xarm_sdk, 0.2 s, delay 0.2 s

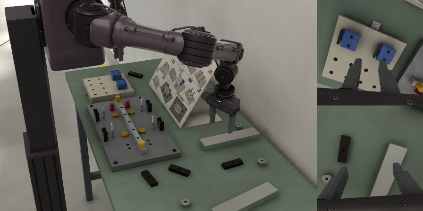R 508 -226 136, -1 0 -100, -39 92 0, 74. L 299 410 165, 0 0 -100, 30 -95 0, 28. Base. Camera -129 -1354 963, 29 81 -50, 94 -33 0
right.set_servo_cartesian([507.6, -226.5, 136.3, -179.9, -0.5, -157.1])
right.set_gripper_position(569)
left.set_servo_cartesian([299.3, 410.1, 165.3, 179.8, -0.1, 17.5])
left.set_gripper_position(213)
base.move(0.0, 0.0, 0.0)

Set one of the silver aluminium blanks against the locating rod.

right.set_servo_cartesian([576.8, -166.4, 125.7, -180.0, 0.1, -176.0])
left.set_servo_cartesian([300.4, 413.3, 166.4, 180.0, -0.2, 17.6])
base.move(0.1, 0.1, 0.0)
